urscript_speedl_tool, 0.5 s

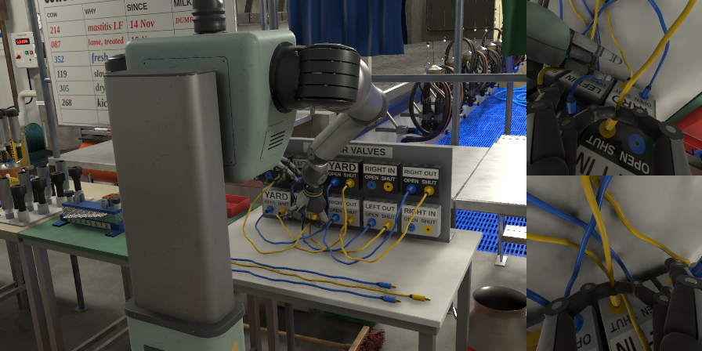R 114 630 1664, -6 86 50, -82 -32 47, 0, tips 0 -11 128, 23 78 145, 0 6 131, -23 78 145. L 12 503 1723, 38 91 15, -89 32 32, 0, tips 0 11 129, 23 -78 145, 0 -5 131, -23 -77 145. Base. Camera 668, -2 27 96, 100 6 0

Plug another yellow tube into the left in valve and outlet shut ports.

speedl(in_tool([-0.013, 0.000, 0.000, 0.00, 0.00, 0.00]), a=5) # right
rq_move(255) # right
set_thumb([0.000, 0.000, 0.000]) # right
set_index([0.000, 0.000, 0.000]) # right
set_middle([0.000, 0.000, 0.000]) # right
set_ring([0.000, 0.000, 0.000]) # right
speedl(in_tool([-0.012, -0.005, -0.002, 0.00, 0.00, 0.01]), a=5) # left
rq_move(254) # left
set_thumb([0.000, 0.000, 0.000]) # left
set_index([0.000, 0.000, 0.000]) # left
set_middle([0.000, 0.000, 0.000]) # left
set_ring([0.000, 0.000, 0.000]) # left
set_base([0.000, 0.000, 0.000])
